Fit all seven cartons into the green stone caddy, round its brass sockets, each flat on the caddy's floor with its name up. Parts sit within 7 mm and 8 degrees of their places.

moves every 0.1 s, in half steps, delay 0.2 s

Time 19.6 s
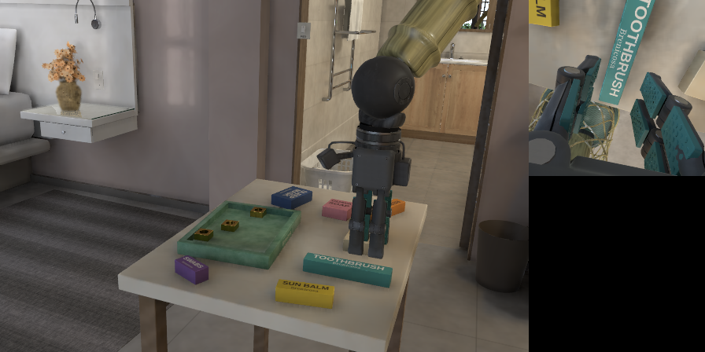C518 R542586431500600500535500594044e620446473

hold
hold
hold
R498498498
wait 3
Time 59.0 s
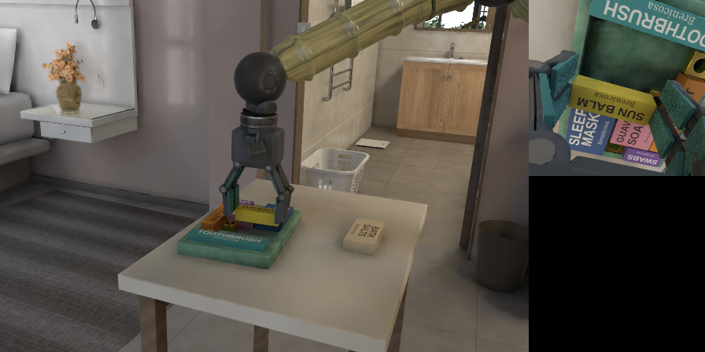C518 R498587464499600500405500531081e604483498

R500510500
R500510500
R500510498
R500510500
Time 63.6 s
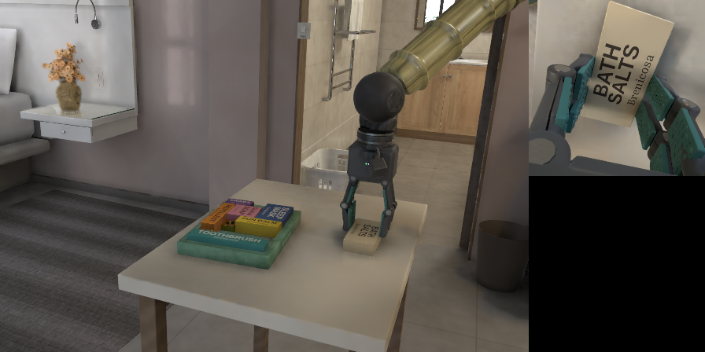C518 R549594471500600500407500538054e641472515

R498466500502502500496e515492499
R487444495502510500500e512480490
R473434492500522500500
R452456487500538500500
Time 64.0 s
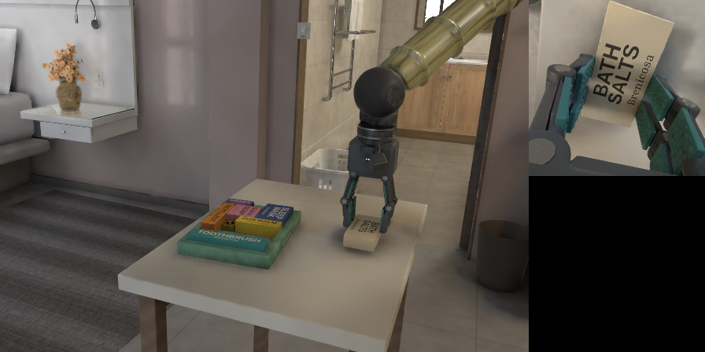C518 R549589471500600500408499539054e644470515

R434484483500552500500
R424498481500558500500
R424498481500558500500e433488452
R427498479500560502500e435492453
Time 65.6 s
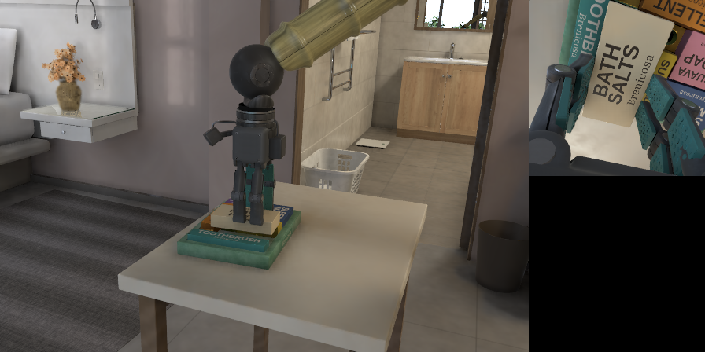C518 R496584457500600500530500595054e599466475

hold
hold
R500500500
R500502500
R500506500
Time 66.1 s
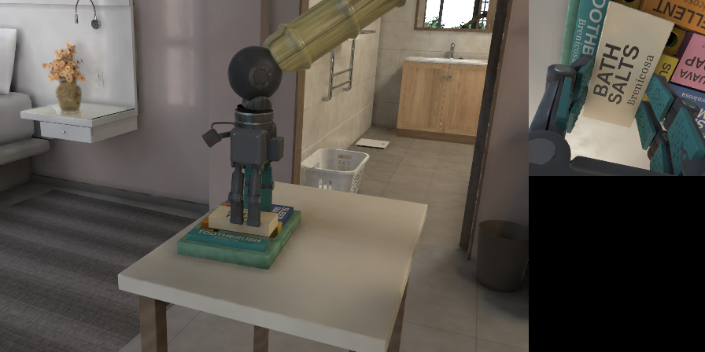C518 R496584457499600499530501595054e599466476

R500510500
R500510498
R500510498
R502510500
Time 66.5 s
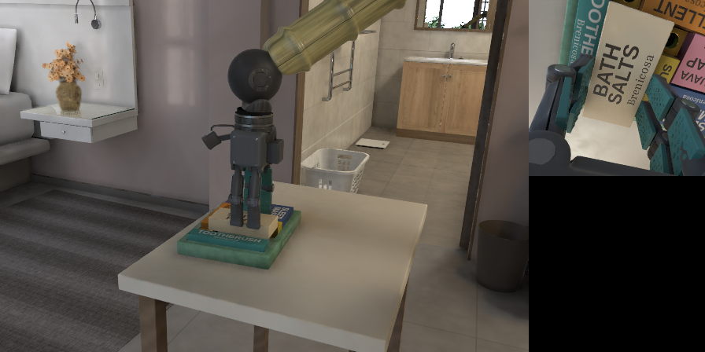C518 R496586457499600500530501595054e598467476

R502510500
R500510500
R500510498
R500506498
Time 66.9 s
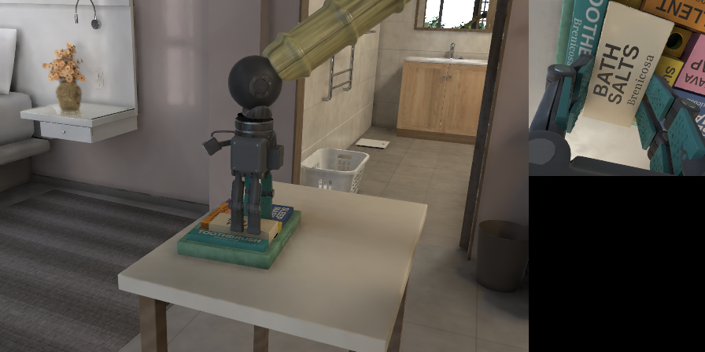C518 R496588457499600499530501595054e597468476

hold
R500498500
hold
hold
R500500500500502500510
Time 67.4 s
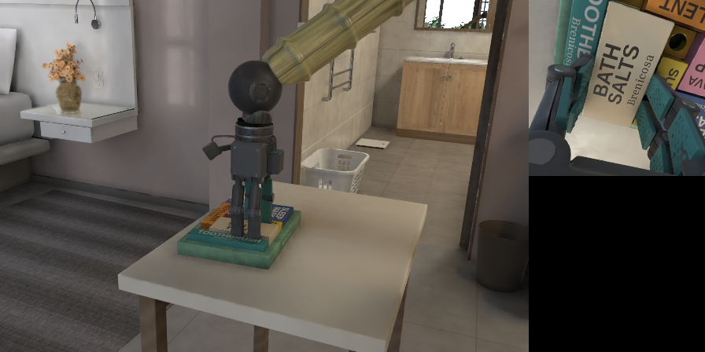C518 R496589457499600500530501595054e597468476

R500500500500502500505
hold
hold
R500492500
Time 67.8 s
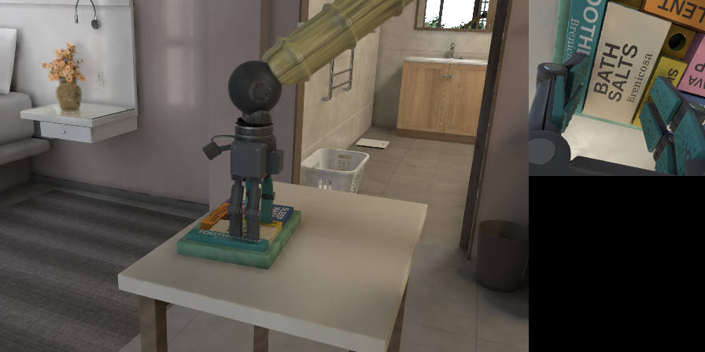C518 R496590457499600499531501595059e597468476

R500476498
R500452498500500500540e518482502
R505424497500500500540e528470502
R515406495500500500540e541456499
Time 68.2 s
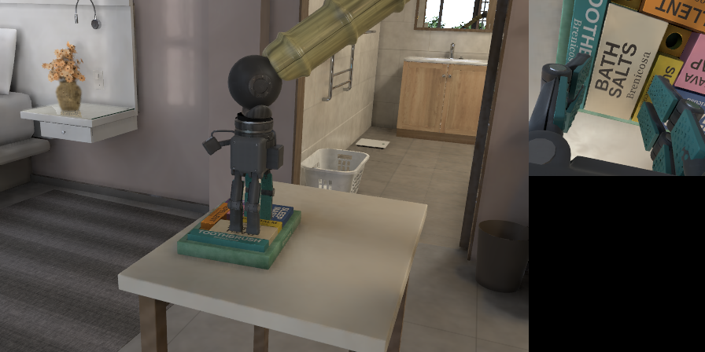C518 R496584457499600499531501595060e599466476

R533396489500500498535e554444496
R547406482e560444497
R553424481e562448498
R549450484e549462499
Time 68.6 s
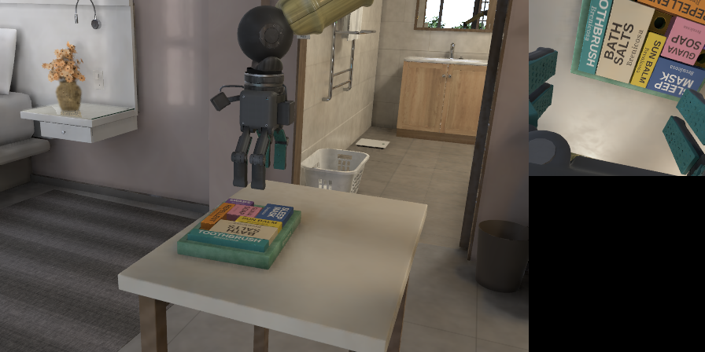C518 R502564455499600500531500595112e610455475

R533476489
R518496494500500500500
hold
hold
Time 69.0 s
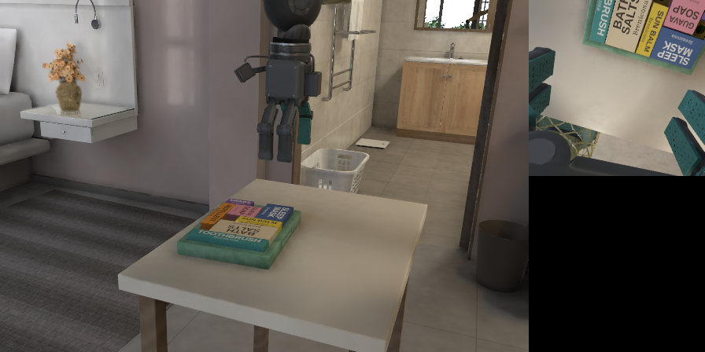C518 R510557453499600500531500595112e618449475

hold
hold
hold
hold
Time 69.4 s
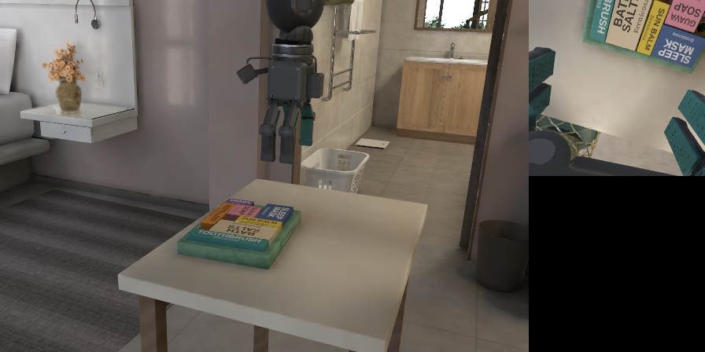C518 R510557453499600500531500595112e618449475

R500498500
hold
hold
hold
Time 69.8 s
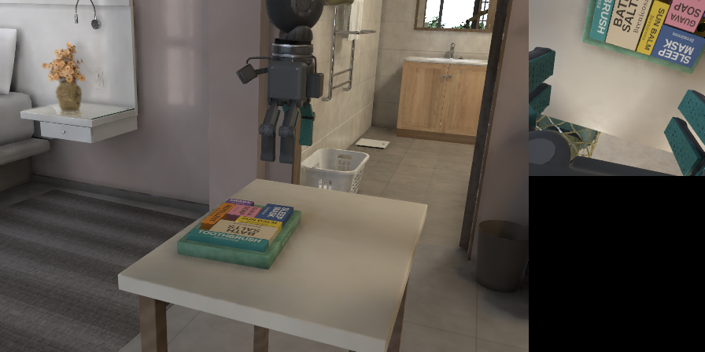C518 R510557453499600500531500595112e618449475

done
